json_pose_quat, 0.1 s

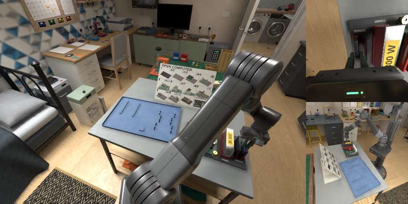R 315 -520 71, 0 0 -100, 42 91 0, 16. Base. Camera -85 -5 744, 76 -2 -65, -3 -100 0
{"arm": {"position": [0.315, -0.520, 0.071], "rotation": [0.003, -0.213, -0.977, -0.001], "gripper": 0.016}, "base": [0.000, 0.000, 0.000]}

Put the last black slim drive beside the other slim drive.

{"arm": {"position": [0.316, -0.520, 0.077], "gripper": 0.024}}
